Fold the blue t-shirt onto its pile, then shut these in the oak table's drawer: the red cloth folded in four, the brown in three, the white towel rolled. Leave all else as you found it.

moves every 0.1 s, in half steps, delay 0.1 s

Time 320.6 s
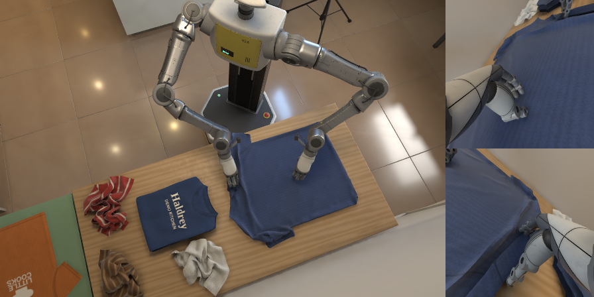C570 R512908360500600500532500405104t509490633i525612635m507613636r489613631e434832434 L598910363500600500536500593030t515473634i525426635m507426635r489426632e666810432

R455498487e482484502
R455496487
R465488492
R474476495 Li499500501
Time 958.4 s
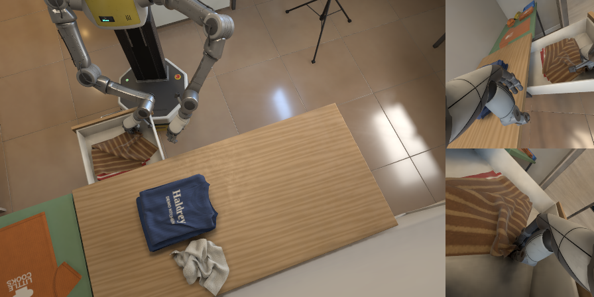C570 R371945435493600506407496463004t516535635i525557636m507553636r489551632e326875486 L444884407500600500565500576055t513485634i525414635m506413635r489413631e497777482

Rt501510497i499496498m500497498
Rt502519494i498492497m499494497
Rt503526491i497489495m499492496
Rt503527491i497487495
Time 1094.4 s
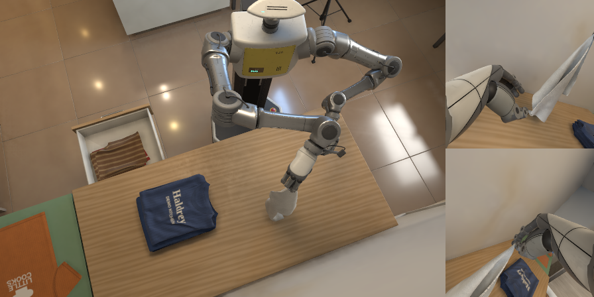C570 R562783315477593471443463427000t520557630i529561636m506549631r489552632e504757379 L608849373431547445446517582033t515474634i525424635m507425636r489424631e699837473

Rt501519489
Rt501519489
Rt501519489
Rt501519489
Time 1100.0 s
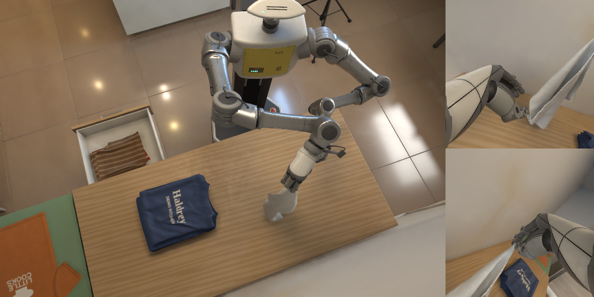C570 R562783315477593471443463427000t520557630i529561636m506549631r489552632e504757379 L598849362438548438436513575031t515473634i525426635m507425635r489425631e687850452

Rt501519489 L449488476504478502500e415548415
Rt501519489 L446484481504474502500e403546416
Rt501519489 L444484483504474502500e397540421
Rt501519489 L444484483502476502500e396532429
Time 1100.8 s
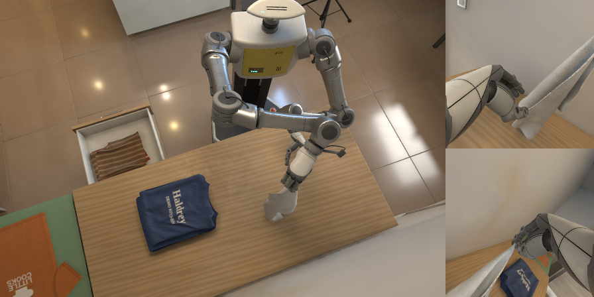C570 R562783315477593471443463427000t520557630i529561636m506549631r489552632e504757379 L577844350460549423413507549032t515473634i525425635m507425635r489425631e644868421

Rt501519489 L438484477500470504500t500495499i500503499m500502499e361518479
Rt501519489 L435484472498466504500t500499500i500501500m500501500e361506481
Rt501519489 L435482472498466504500t500498500i500502500m500501500e358498493
Rt501519489 L435482472497466506500t500495499i500503500m500502500e356494505
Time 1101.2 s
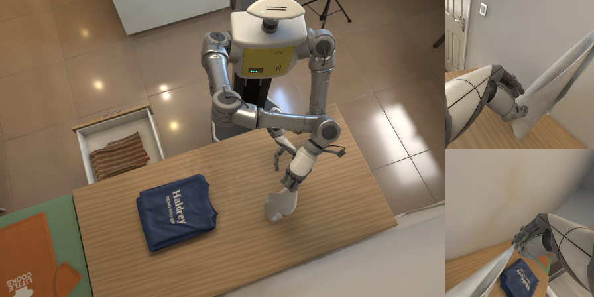C570 R561783315477593471443463427000t520557630i529561636m506549631r489552632e504757379 L565841344477549416404503529027t515471633i525427635m507426635r489426631e614872415

Rt501519489 L437482474497468506500t500501500i500499500m500501500e364482508
Rt501519489 L454488482498476504500t500502501e407480505
Rt501519489 L481494494t499504501m500499500e462490501
Rt501519489
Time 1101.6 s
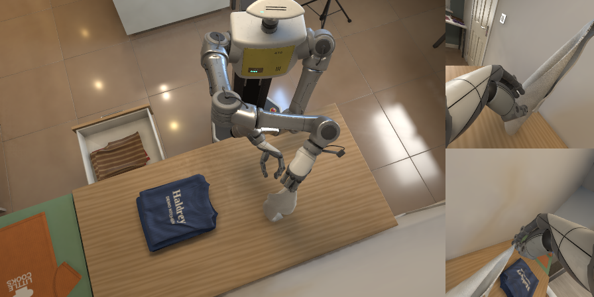C570 R561783315477593471443463427000t520557630i529561636m506549631r489552632e504757379 L552838338495548412400500506027t515470634i525427635m506427635r489426631e586869417

Rt501519489 L504498502
Rt501519489
Rt501519489
Rt501519489
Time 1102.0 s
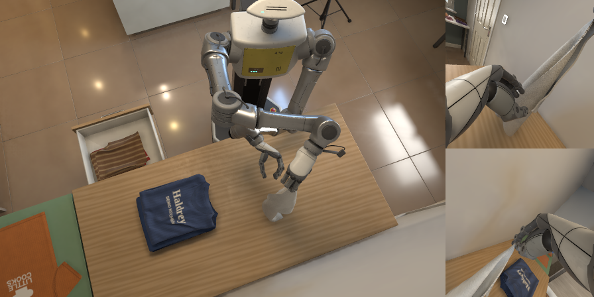C570 R561783315477593471443463427000t520557630i529561636m506549631r489552632e504757379 L552838338495547412400500505030t515472634i525426635m507426635r489426631e585869417

Rt501519489
Rt501519489 L502498502
Rt501519489
Rt501519489
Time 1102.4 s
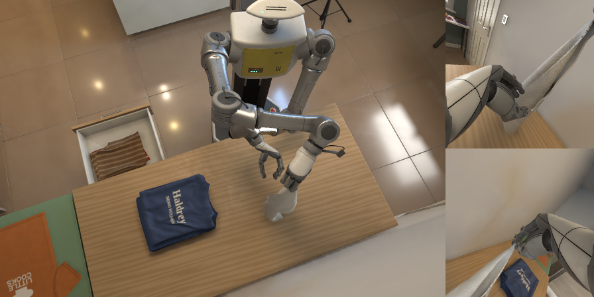C570 R561783315477593471443463427000t520557630i529561636m506549631r489552632e504757379 L552838338495547412400500505030t515472634i525426635m507426635r489426631e586869417

Rt501519489
Rt501519489
Rt501519489
Rt501519489
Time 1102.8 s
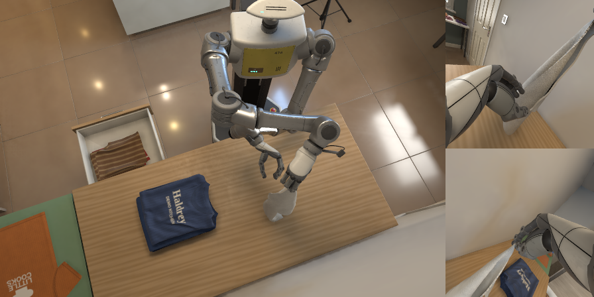C570 R561783315477593471443463427000t520557630i529561636m506549631r489552632e504757379 L552838338495547412400500505030t515472634i525426635m507426635r489426631e586869417

Rt501519489
Rt501519489
Rt501519489
Rt501519489
Rt501519489
Rt501519489
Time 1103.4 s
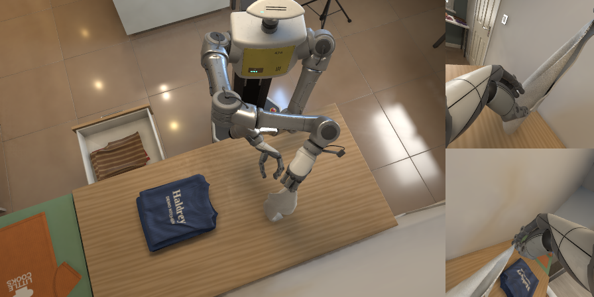C570 R561783315477593471443463427000t520557630i529561636m506549631r489552632e504757379 L552838338495547412400500505030t515472634i525426635m507426635r489426631e586869417

Rt501519489
Rt501519489
Rt501519489
Rt501519489
Rt501519489
Rt501519489
Rt501519489
Rt501519489
Rt501519489
Rt501519489
Rt501519489 L500500498t500498500i500502500m500502500r500502500
Rt501519489 L500506484498504500500t500496500i500501500m500501500e520494486
Rt501519489 L498512470496508500500t500499500i500499500m500500501r500501500e535490476
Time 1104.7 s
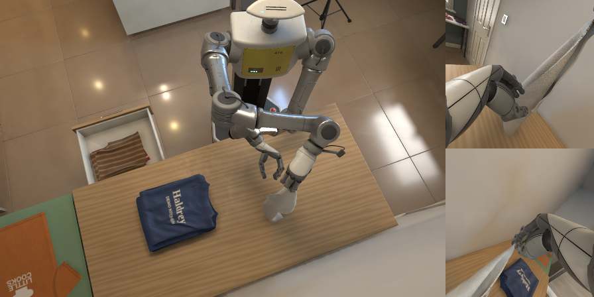C570 R561783315477593471443463427000t520557630i529561636m506549631r489552632e504757379 L552838337495547412400500506028t515471634i525427635m506427635r489427631e586869417

Rt501519489 L498514466496510502500t500499500i500501500m500500501e540488472
Rt501519489 L500514466498510502500t500501500m500501500e540486472
Rt501519489 L500514466498510500500e537486476
Rt501519489 L498514470498508500500e526490485
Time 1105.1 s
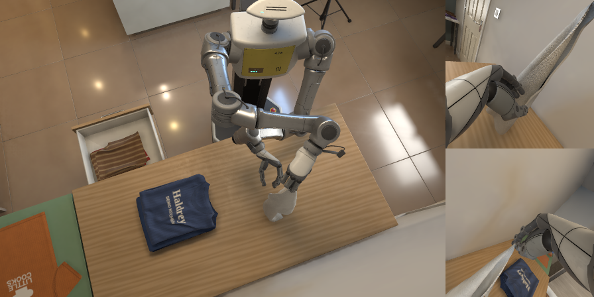C570 R561783315477593471443463427000t520557630i529561636m506549631r489552632e504757379 L551841329489545411401500512026t515470634i525428635m506428636r489428631e594866411

Rt501519489 L497510475
Rt501519489 L498508482
Rt501519489 L498508484e505492491
Rt501519489 L498506484e508488487
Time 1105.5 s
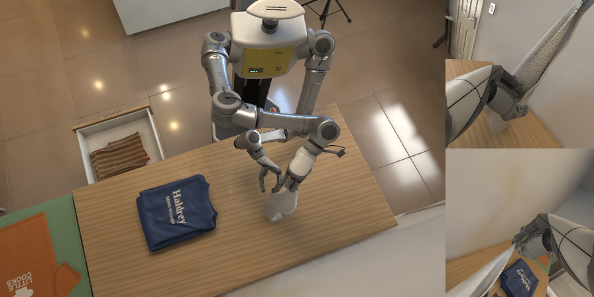C570 R561783315477593471443463427000t520557630i529561636m506549631r489552632e504757379 L551844323487544411401500515026t515471634i525428635m506428635r489427631e596865409

Rt501519489 L498506484e505490491
Rt501519489 L498506486
Rt501519489 L498508486
Rt501519489 L496506485
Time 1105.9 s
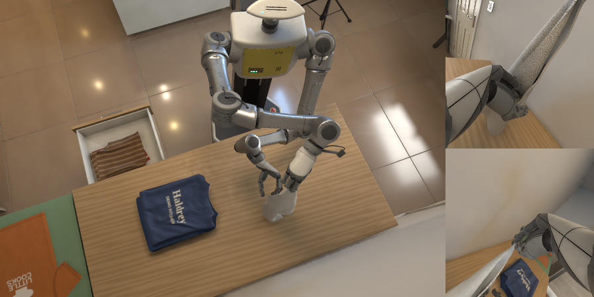C570 R561783315477593471443463427000t520557630i529561636m506549631r489552632e504757379 L550846318487544411401500515026t515471634i525428635m506428635r489427631e597862407

Rt501519489
Rt501519489
Rt501519489
Rt501519489
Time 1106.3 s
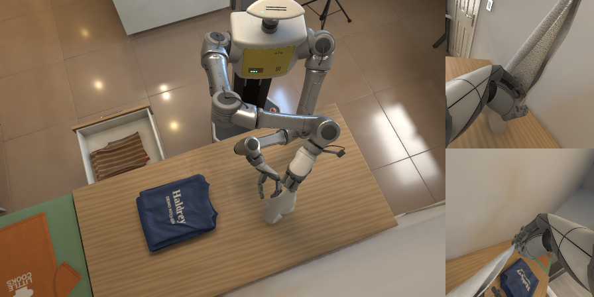C570 R561783315477593471443463427000t520557630i529561636m506549631r489552632e504757379 L550847317487544411401500515026t515471634i525428635m506428635r489427631e596862407

Rt501519489
Rt501519489
Rt501519489
Rt501519489
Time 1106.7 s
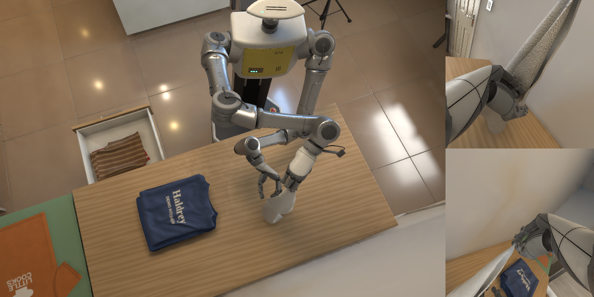C570 R561783315477593471443463427000t520557630i529561636m506549631r489552632e504757379 L550847317487544411401500515026t515471634i525428635m506428635r489427631e596862407

Rt501519489
Rt501519489
Rt501519489
Rt501519489
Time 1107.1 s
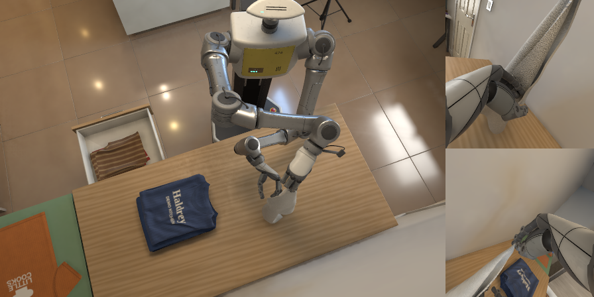C570 R561783315477593471443463427000t520557630i529561636m506549631r489552632e504757379 L550847317487544411401500515026t515471634i525428635m506428635r489427631e596862407

Rt501519489
Rt501519489
Rt501519489
Rt501519489
Rt501519489
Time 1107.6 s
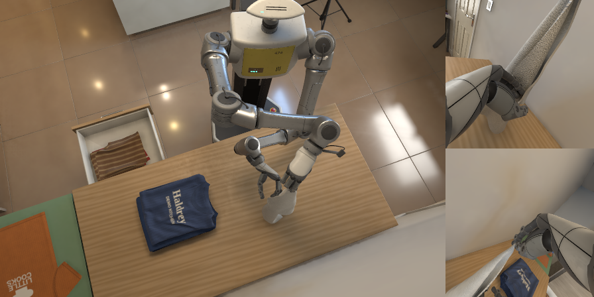C570 R561783315477593471443463427000t520557630i529561636m506549631r489552632e504757379 L550847317487544411401500515026t515471634i525428635m506428635r489427631e596862407

Rt501519489
Rt501519489
Rt501519489
Rt501519489
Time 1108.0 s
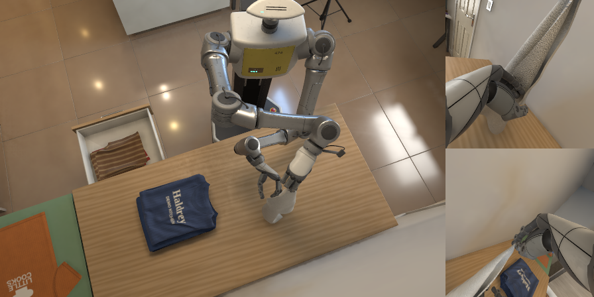C570 R561783315477593471443463427000t520557630i529561636m506549631r489552632e504757379 L550847317487544411401500515026t515471634i525428635m506428635r489427631e596862407

Rt501519489
Rt501519489
Rt501519489
Rt501519489 Lt500498500i500502500m500503500r500503500
Rt501519489 L498500502t501496500i500504500m500505500r500505500
Rt501519489 L496500502t501496500i500504500
Rt501519489 L496498502i500501500m500501500r500505500
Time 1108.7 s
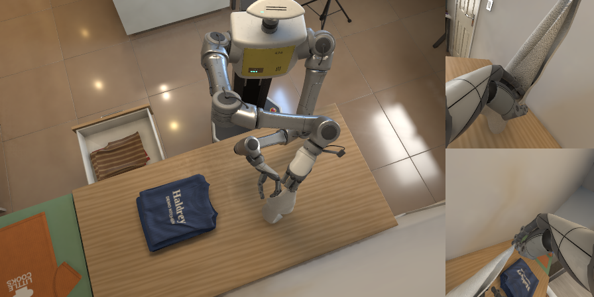C570 R561783315477593471443463427000t520557630i529561636m506549631r489552632e504757379 L549847317487544411401500515020t515468634i525431635m506432635r489431631e596862407

Rt501519489 L496498503t501492498i499504499m500502499r500505500
Rt501519489 L496498503t500499500i500501500m500501500r499500500
Rt501519489 L496498502t500497499i500502499r500501500
Rt501519489 L496498502t499504501i501498500r500497500e505492491
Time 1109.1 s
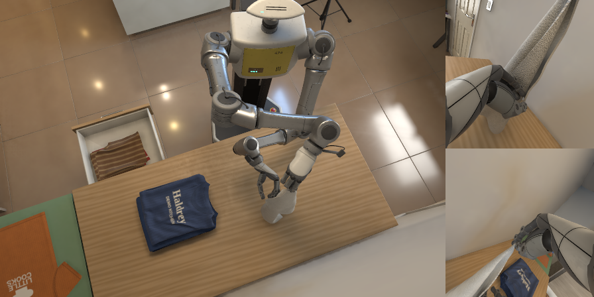C570 R561783315477593471443463427000t520557630i529561636m506549631r489552632e504757379 L548847317487544411401500515013t516463633i524434635m506434635r489435631e595862407

Rt501519489 Lt500499500i500501500r500501500e509490489
Rt501519489 Lt500494499i499503500m500502499r500504500
Rt501519489 L500498502t501488497i499506499m500503499
Rt501519489 Lt499503501i500499501m500499500r500498500
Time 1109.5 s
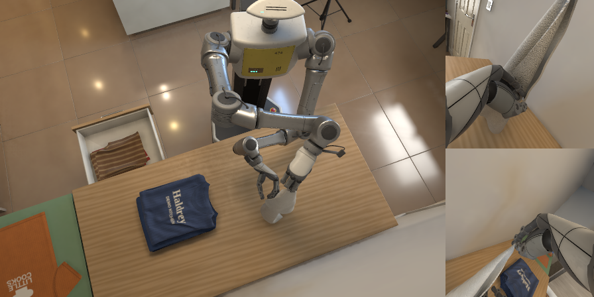C570 R561783315477593471443463427000t520557630i529561636m506549631r489552632e504757379 L548847317487544411401500515010t517461633i524435635m506435635r489436632e596861405

Rt501519489 Li501497501
Rt501519489
Rt501519489
Rt501519489
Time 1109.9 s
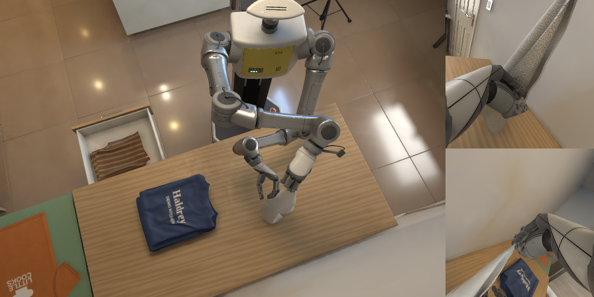C570 R561783315477593471443463427000t520557630i529561636m506549631r489552632e504757379 L548847317487544411401500515016t516466634i525433635m506433635r489433632e596861405

Rt501519489
Rt501519489
Rt501519489
Rt501519489
Rt501519489
Rt501519489
R500498502500502500500t501519489 L501496506t500502500i500498500m500498500r500497500
R500498502500506500500t501519489e514494504 L503494512t499505500i500494500m500495500r500494500
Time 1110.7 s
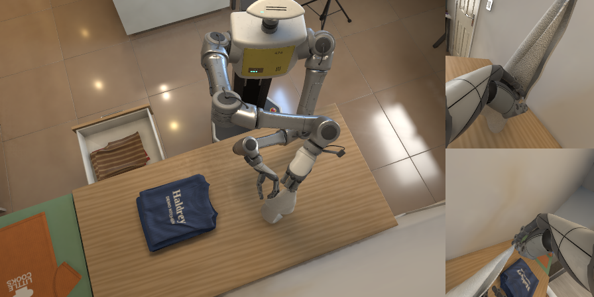C570 R561783315477593471442463427000t520557630i529561636m506549631r489552632e504757379 L548847317487544411401500515016t516466635i525433635m506433635r489433632e596861405

R502498504500510500500t501519489e519488508 L506492519500498500500t499505500m500495500r500494500
R503496504500510500500t501519489e523488509 L506492521500496500500m500496500
R502498504500512498500t501519489e521490509 L506492521500496500500
R500498502500512498500t501519489e521488509 L506490521498496500500
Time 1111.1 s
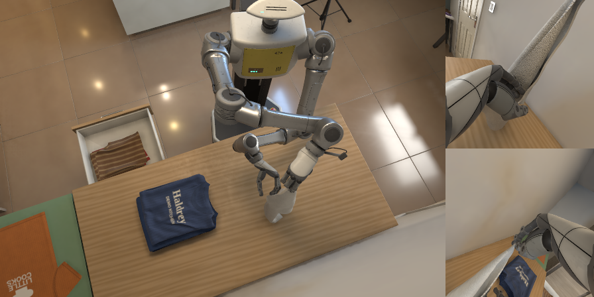C570 R562783315475593473437463431000t520557630i529561636m506549631r489552632e507755381 L549846321488544411401500513027t515471635i525428635m506428635r489427632e596862406

R500498502502510500500t501519489 L506490521
R500496502502510500500t501519489e523492509 L506492521500496500500
R500496502500512498500t501519489 L506494521
R500496504500512498500t501519489e525492509 L506492521500496500500
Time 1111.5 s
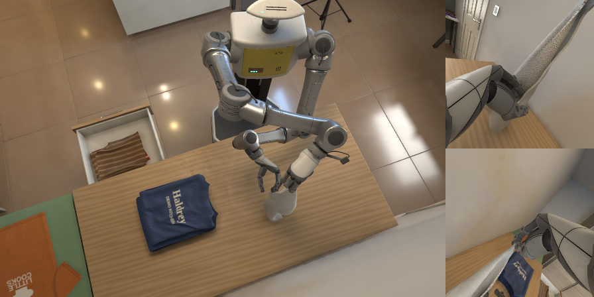C570 R561783315474593476432464436000t520557630i529560636m506549631r489552632e511752382 L550845325490544411401500511027t515471634i525428635m507427635r489427632e596863407

R500498504500512500500t501519489 L506492521500496500500
R500496504500510500500t501519489e527494509 L504492521500496500500
R500498502500510500500t501519489e527494509 L504492521500496500500
R500498502500512498500t501519489e529498510 L506490521e491508509
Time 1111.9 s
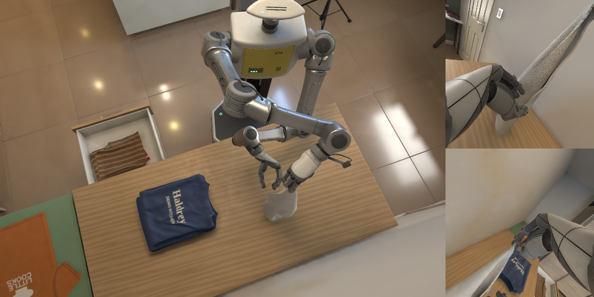C570 R561783315472594478426465442000t520557630i529560636m506549631r489552632e516750385 L551843329493544411400500508027t515471634i525428635m507427635r489427632e596864408

R502498504500512498500t501519489 L506490521500496500500e484514518
R500498504500510500500t501519489e527502507 L506492521e482514520
R500496504500510500500t501519489e527498509 L504494517500496500500e486512516
Rt501519489 L501496510e491506509
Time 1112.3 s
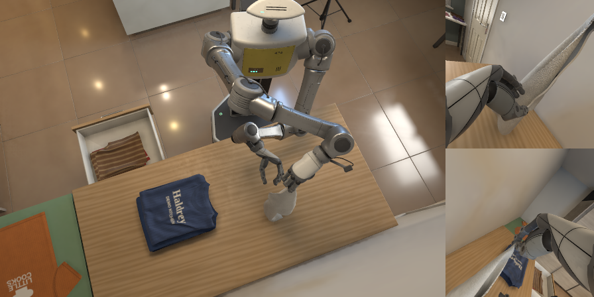C570 R561783315471594481421465449000t520557630i529560636m506549631r489552632e521748387 L553842333495544411400500506027t515471634i525428635m507427635r489427632e593866411

R500498502t501519489
Rt501519489 L500498502
Rt501519489
Rt501519489
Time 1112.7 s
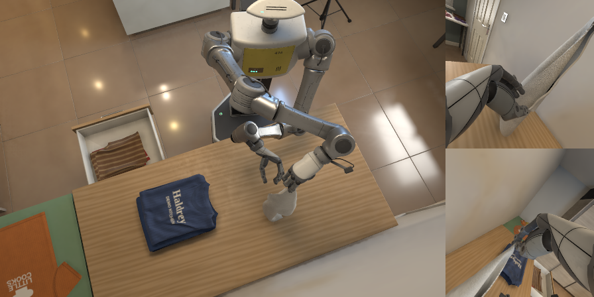C570 R561783315471594482421466450000t520557630i529560636m506549631r489552632e522748387 L553841334496544411400500505027t515471634i525428635m507427635r489427632e592867412

Rt501519489
R499498506t501519489
Rt501519489 L502498502
R500498504t501519489
